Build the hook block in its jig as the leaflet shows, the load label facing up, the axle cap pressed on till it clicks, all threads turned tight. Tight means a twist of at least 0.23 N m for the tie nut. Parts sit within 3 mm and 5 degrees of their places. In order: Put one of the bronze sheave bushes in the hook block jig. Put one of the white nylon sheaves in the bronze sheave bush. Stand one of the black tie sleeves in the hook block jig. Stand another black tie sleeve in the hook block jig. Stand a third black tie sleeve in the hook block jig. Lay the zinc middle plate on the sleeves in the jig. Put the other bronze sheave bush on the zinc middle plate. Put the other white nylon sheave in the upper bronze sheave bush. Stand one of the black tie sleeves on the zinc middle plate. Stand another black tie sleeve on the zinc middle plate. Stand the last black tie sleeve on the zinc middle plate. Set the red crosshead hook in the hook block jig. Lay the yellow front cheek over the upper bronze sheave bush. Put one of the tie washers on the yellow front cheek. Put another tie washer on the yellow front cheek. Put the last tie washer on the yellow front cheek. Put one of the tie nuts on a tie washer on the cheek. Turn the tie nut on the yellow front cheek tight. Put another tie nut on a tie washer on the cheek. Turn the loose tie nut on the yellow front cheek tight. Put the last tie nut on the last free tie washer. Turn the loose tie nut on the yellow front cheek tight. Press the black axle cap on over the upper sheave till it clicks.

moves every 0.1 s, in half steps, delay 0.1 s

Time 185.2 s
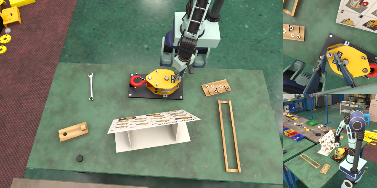C564 R550738394500600500420500440031e570598445

R582492457500488500500
R590514455500488500500
R594528465501486498500
R598532476501484498500
R599532492499484497500
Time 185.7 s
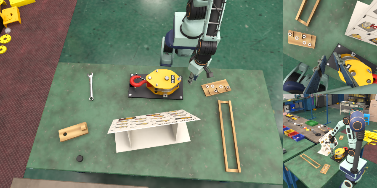C564 R570736385500600501426500432031e575599441

R598532509498484499500
R594534527498484499500
R591534537499484497500
R583542540499486497500
R573556537501488498500
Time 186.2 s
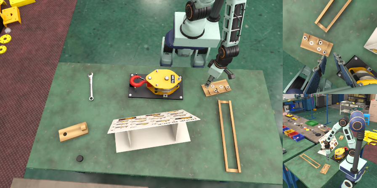C564 R599747389500600500438500421031e587603433

R553562528501492498500
R524554514501496498500
R505538504499498497500
R500516500
hold
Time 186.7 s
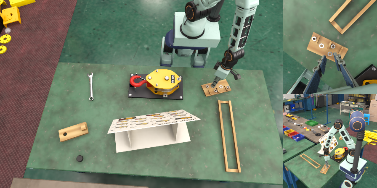C564 R609760394500600500443500418031e594609424

hold
hold
R500518500
R500534500
R501536498
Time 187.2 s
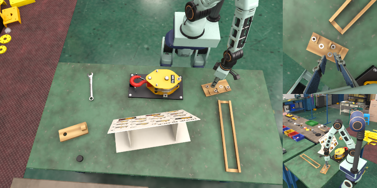C564 R609762394501600500443500418031e594610422

R500526500
R499514502
hold
R500504500502500501481
hold
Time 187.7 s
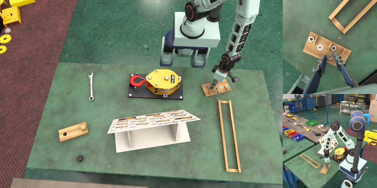C564 R609767394501600500443500418031e597613418

hold
hold
hold
hold
hold
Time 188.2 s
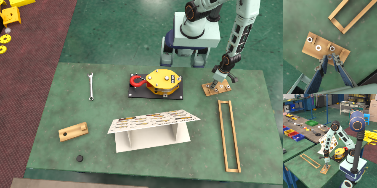C564 R609767393500600500443500418021e597613418

hold
R499494502
R499480502
R500468500
R500466500
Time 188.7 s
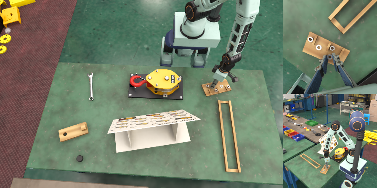C564 R608764393500600501443501418020e595611421

R500476500
R500490500
R500498500
hold
hold
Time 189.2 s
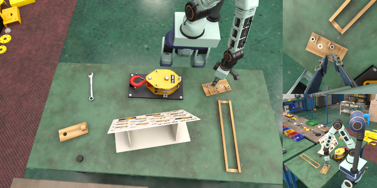C564 R609760394500600501443501418020e594609423

R477492489
R451482477e472490507
R430474466500502500500e457486511
R418468463500504500500e450486512
R413466465e449486513
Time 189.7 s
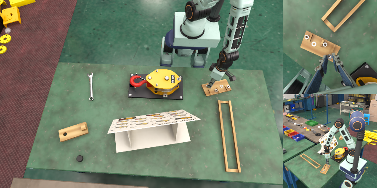C564 R599757389501600501442501418020e588607425

R410466466499504502500e453486515
R410468470499506502500
R410466475
R407464482499504502500
R406462488499506502500
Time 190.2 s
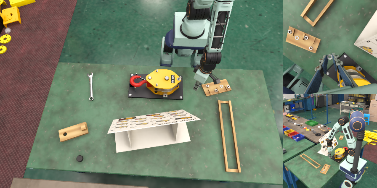C564 R574747381501600501439501420020e574603429

R408462498499506502500
R408464507502504501500
R409464523502506501500
R412464536
R420466551499504502500
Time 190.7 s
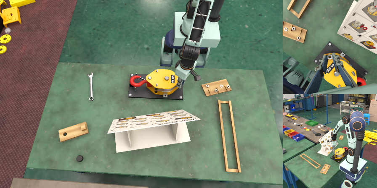C564 R548737382501600500435501424020e566600437

R425468560501504503500
R429472566502504501500
R430476568502504501500
R431492567502504501500
R438510561502504501500
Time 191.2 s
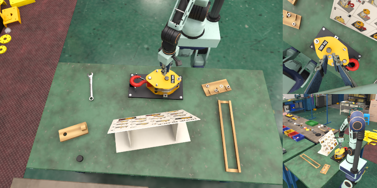C564 R528728399501600500433500426020e565597451

R463530536
R486538511
R497528501
hold
hold
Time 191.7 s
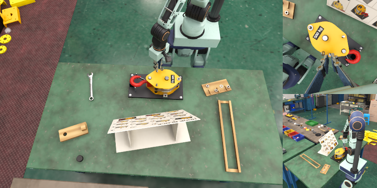C564 R519734408501600501431501427012e560598448

hold
hold
hold
hold
hold
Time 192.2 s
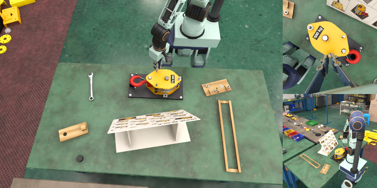C564 R519734408501600500431501427012e561598448

hold
hold
hold
hold
hold
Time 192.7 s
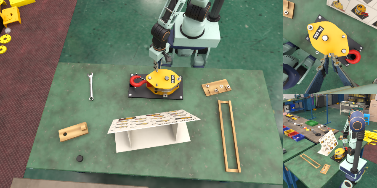C564 R519734408501600500431501427012e561598448

R524500487500504500519
R549498472500508500500
R572498461500512500500
R584498458500516500500
R592498460500520500500
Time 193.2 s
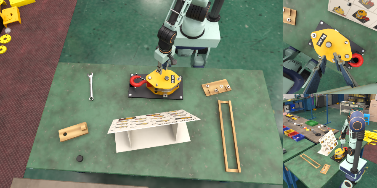C564 R528734403500600500427501431031e564598448

R597498464500522500500
R597498469498524499500
R597496473499524497500
R601496479499524497500
R603498485499526497500
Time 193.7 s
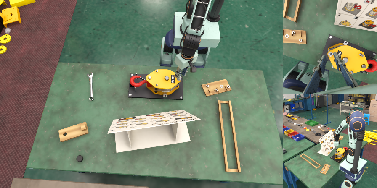C564 R554734393500600501415500448031e570597448

R599498492499524497500
R599498496501522498500
R601498502501520498500
R597498506499518497500
R574498507499512497500
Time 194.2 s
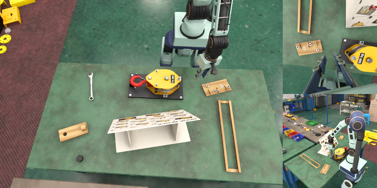C564 R583733390500600501405500468031e576597448

R553498505501508498500
R528500502501504498500
R508500502
hold
hold
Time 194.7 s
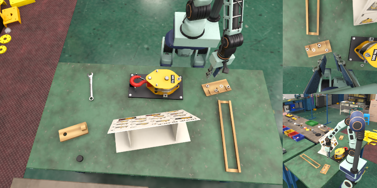C564 R595733391500600500403500474031e579597448

hold
hold
hold
R498500499
hold
hold
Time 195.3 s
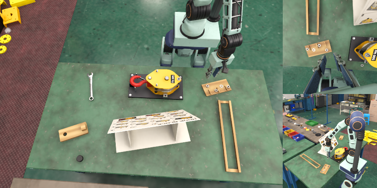C564 R595733391501600500403501474031e578597448

hold
B500499500
B498496500
B496491500
B493486500
B491481500
B490477500
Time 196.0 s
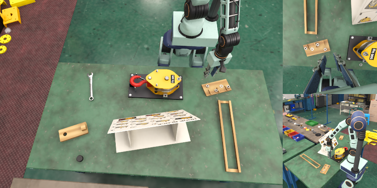C564 R591733393501600500403501474031e575597450

B488474500
B487471501
B485468501
B484465500
B483464500
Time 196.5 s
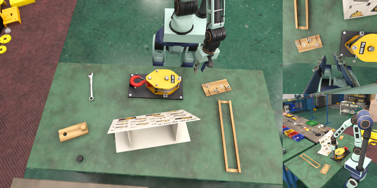C564 R575733402501600500403501474031e557597460

B484464500
B483463501
B483464501
B484465500
B485466500
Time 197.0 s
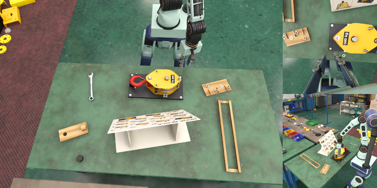C564 R556732413501600500404501474031e538597471

B486468500
B486471500
B488474500
B490478501
B492482501
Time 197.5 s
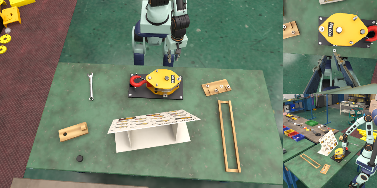C564 R540732422501600500404501474031e523597479

B493486500
B496491500
B498496500
hold
hold
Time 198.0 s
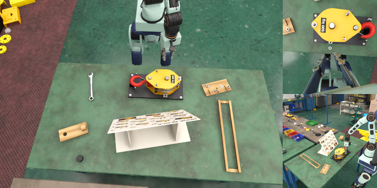C564 R535733425501600500404501474031e519597481

hold
R500524500
R500550500
R499572497
R499582497
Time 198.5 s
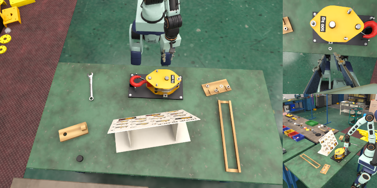C564 R535738425501600501404501474031e520598476

R498588499
R500584500
R500566500
R500544500
R500522500
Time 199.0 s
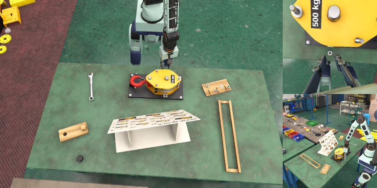C564 R535760424501600501404501474031e525608455

hold
hold
hold
R500516500
R500530500
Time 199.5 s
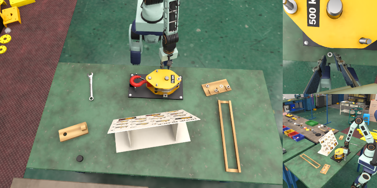C564 R535763424501600500404501474031e526611451

R500532500
R500524500
R499514502
R500504500497500501500
hold
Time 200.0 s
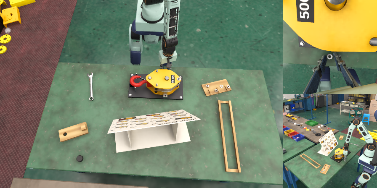C564 R535769424500600500404500474031e528614446

hold
hold
R500504500500500500490
R500504500500500500490
R500504500500500500490
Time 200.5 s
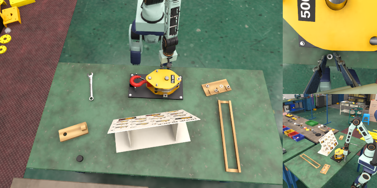C564 R535769424500600499404500474026e529614447

R498502499500500500491
hold
hold
hold
hold
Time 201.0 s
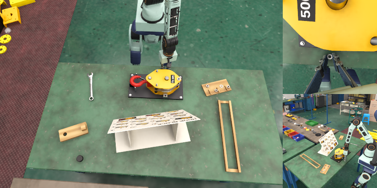C564 R535769424500600500404500473020e529614446

R500494500
R500478500
R500466500
R500466500500500500504
R500476500
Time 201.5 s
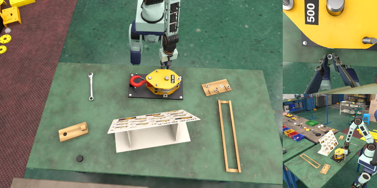C564 R535764424500600499404500473019e527611450

hold
hold
hold
hold
hold
R500476500500504500500
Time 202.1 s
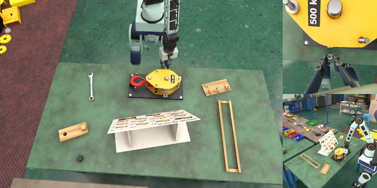C564 R535762424500600499404500473019e526609453

R498450499500510500500
R494430495502518501500
R488420488502526501500
R478418476501532498500
R468422465501534498500
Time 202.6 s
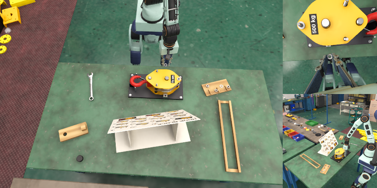C564 R533743422500600499400500492019e521600470

R460430454502534501500
R454442449502532501500
R452466448500528500500
R455488451500524500500
R471514468501516503500
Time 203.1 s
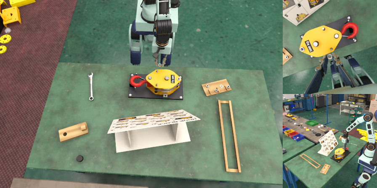C564 R520730409501600500402501520019e518599473

R490530489
R500524500497502501500
hold
hold
hold
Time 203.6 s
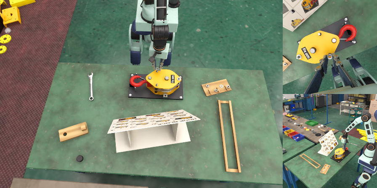C564 R519735408500600499403501524019e518601469

R500512500
R500522500
R500522500
R500518500
R500522500500500500500
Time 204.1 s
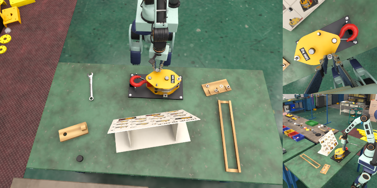C564 R519739408500600500403500523019e518602466

R500524500
R498514499
hold
hold
R500506500501500498512
hold
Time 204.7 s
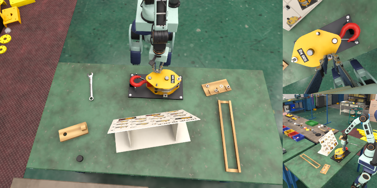C564 R519742407501600500403501523019e518603463

R500506500500500500500
hold
R503490499
R505462498500502500500
R531448495500508500500
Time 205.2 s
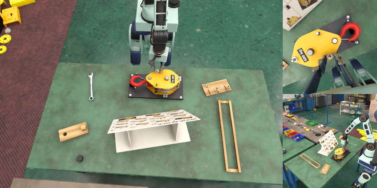C564 R519741407501600500403501523031e518603464

R569460491500514500500
R598482485502518501500
R607502485502522501500
R609510486500526500500
R609514486498528499500
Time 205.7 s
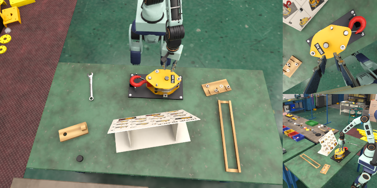C564 R541734404500600500408500539031e527603465

R609516486499530497500
R607516485501532498500
R607516485500534500500
R607516485498532499500
R606516487499532497500
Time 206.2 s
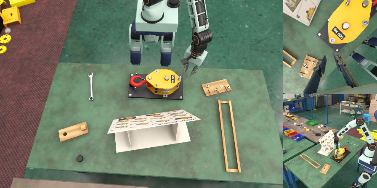C564 R571738400500600501424499565031e543611458

R604516486499534497500
R607518485498534499500
R607518485498530499500
R607520485499528497500
R605526484498528499500
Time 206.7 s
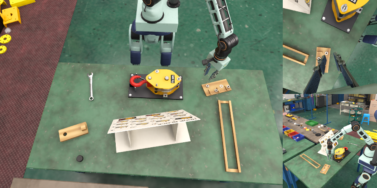C564 R598742396500600500444500583031e557620455

R596542486498524499500
R583562489499520497500
R555568491499516497500
R524560496498510499500
R504542497
